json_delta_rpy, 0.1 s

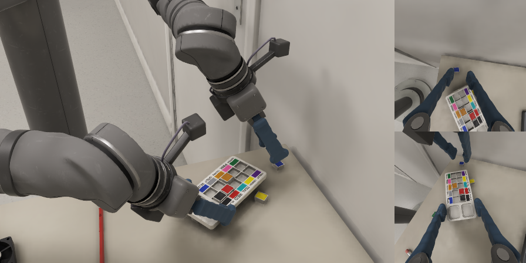R 602 -199 844, 9 65 -75, 99 -15 0, 75. L 647 -41 865, 34 33 -88, 74 -67 4, 33. Camera 854 -605 1350, -43 67 -61, 85 53 -2

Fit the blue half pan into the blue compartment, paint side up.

{"right": {"grip": 0.53}, "left": {"position": {"x": 0.9, "y": 5.6, "z": -4.6}, "rotation": {"roll": 1.0, "pitch": -0.3, "yaw": 3.3}}}
